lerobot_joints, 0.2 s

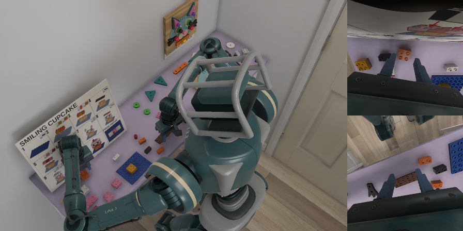R joints 88 26 -107 123 -101 76 -73, 312 -55 61, 0 0 -100, 13 99 0, 50. L joints 51 52 -55 97 68 -95 25, 465 303 49, -1 0 -100, -19 -98 0, 43. Torso joints 384. Base. Camera -244 543 1322, 39 -44 -81, -74 -67 0
{"right_j1.pos": 88.3, "right_j2.pos": 25.6, "right_j3.pos": -107.0, "right_j4.pos": 123.1, "right_j5.pos": -101.4, "right_j6.pos": 75.9, "right_j7.pos": -73.1, "right_grip.pos": 45, "left_j1.pos": 50.6, "left_j2.pos": 52.5, "left_j3.pos": -54.7, "left_j4.pos": 96.9, "left_j5.pos": 67.9, "left_j6.pos": -95.0, "left_j7.pos": 25.3, "left_grip.pos": 40, "t1.pos": 384.0, "forward.pos": 0.0, "left.pos": 0.0, "turn_left.pos": 0.0}

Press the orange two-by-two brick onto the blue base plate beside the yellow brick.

{"right_j1.pos": 88.3, "right_j2.pos": 25.6, "right_j3.pos": -107.0, "right_j4.pos": 123.1, "right_j5.pos": -101.4, "right_j6.pos": 75.9, "right_j7.pos": -73.1, "right_grip.pos": 45, "left_j1.pos": 49.1, "left_j2.pos": 52.0, "left_j3.pos": -55.4, "left_j4.pos": 95.6, "left_j5.pos": 66.1, "left_j6.pos": -92.7, "left_j7.pos": 24.7, "left_grip.pos": 40, "t1.pos": 384.0, "forward.pos": 0.0, "left.pos": -0.1, "turn_left.pos": 0.0}
